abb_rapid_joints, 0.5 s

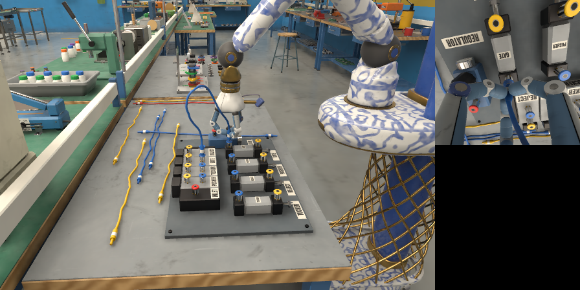R joints -21 42 -15 99 15 41 -52, 535 79 885, 0 0 -100, 65 76 0, 7, tips 0 -9 128, 12 4 131, -12 4 131. Torso joints 570. Base. Camera 614 987 1309, -4 -89 -45, -100 5 -1
MoveAbsJ [-20.8,41.7,-15.2,99.4,15.4,41.0,-52.1], vmax, fine, tool0;
g_MoveTo 7.2;
Set_thumb [0.0,-9.5,128.3];
Set_index [11.5,4.0,131.2];
Set_middle [-12.3,4.5,130.9];
Set_torso [570.2];
Set_base [0.0,0.0,0.0];

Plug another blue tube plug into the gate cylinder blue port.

MoveAbsJ [-20.7,42.7,-14.9,99.5,15.5,40.2,-52.2], vmax, fine, tool0;
g_MoveTo 0.0;
Set_thumb [0.0,0.3,120.4];
Set_index [-12.4,-6.9,110.1];
Set_middle [10.7,-5.5,110.9];
Set_base [-0.1,0.1,0.0];
